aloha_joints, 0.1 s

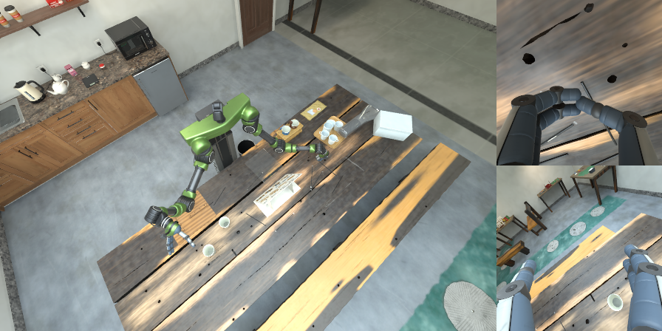R joints 58 71 87 78 -95 107, 580 -641 681, 84 -20 -51, -42 -83 -36, 126, tips 0 -75 146, 12 74 147, -12 74 147. L joints 42 36 65 -12 -63 -161, 559 687 56, 0 -1 -100, 52 86 -1, 0, tips 0 5 129, 12 -6 130, -12 -4 130. Torso joints 581. Base. Camera 942 -377 1850, -39 24 -89, 63 78 -6
[0.735, 0.622, 1.140, -0.211, -1.094, -2.817, 0.00, 0.000, 0.005, 0.129, 0.012, -0.006, 0.130, -0.012, -0.004, 0.130, 1.017, 1.246, 1.522, 1.368, -1.656, 1.866, 1.00, 0.000, -0.075, 0.146, 0.012, 0.074, 0.147, -0.012, 0.074, 0.147, 0.581, 0.000, 0.000, 0.000]

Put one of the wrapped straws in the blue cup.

[0.731, 0.617, 1.154, -0.214, -1.100, -2.816, 0.00, 0.000, 0.003, 0.128, 0.012, -0.006, 0.130, -0.012, -0.003, 0.130, 1.023, 1.245, 1.512, 1.373, -1.655, 1.859, 1.00, 0.000, -0.075, 0.146, 0.012, 0.074, 0.147, -0.012, 0.074, 0.147, 0.581, 0.000, 0.000, -0.001]
